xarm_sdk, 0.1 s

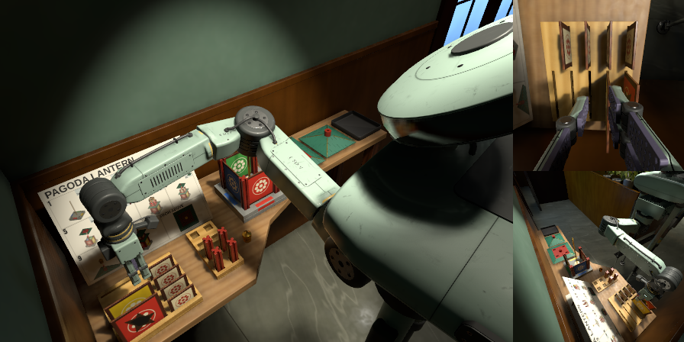R 612 327 174, 0 -1 -100, -100 9 0, 24. Base. Camera 56 422 889, 56 -50 -66, -69 -73 -4
arm.set_servo_cartesian([612.4, 327.1, 173.5, -179.8, -0.4, -95.1])
arm.set_gripper_position(170)
base.move(0.0, 0.0, 0.0)

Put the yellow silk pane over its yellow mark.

arm.set_servo_cartesian([597.8, 347.7, 170.9, -179.9, -0.1, -95.1])
base.move(-0.2, 0.0, 0.0)
